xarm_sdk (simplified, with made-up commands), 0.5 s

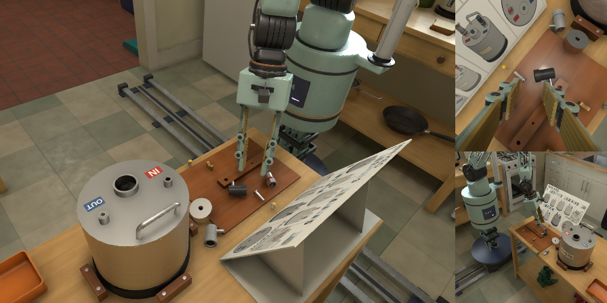R 582 213 96, 24 23 -94, 50 -86 -8, 46. Camera 1094 581 720, -54 -49 -69, -73 68 9
arm.set_servo_cartesian([582.0, 212.8, 96.0, -174.9, -18.8, 28.7])
arm.set_gripper_position(222)

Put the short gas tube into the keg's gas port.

arm.set_servo_cartesian([585.2, 224.7, 94.8, -178.0, -11.0, 16.8])
